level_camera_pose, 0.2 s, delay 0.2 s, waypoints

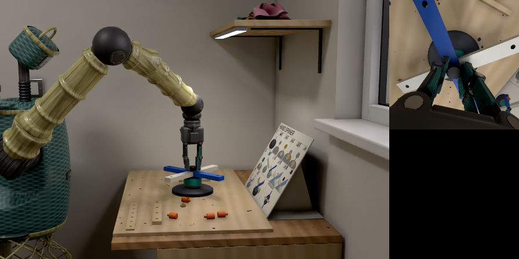R -10 401 1871, 0 100 -1, 98 0 18, 29. Camera 519, 0 14 99, 100 1 0
R497600718500600499598500518029

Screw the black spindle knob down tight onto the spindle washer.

R498600718500600499599500515041
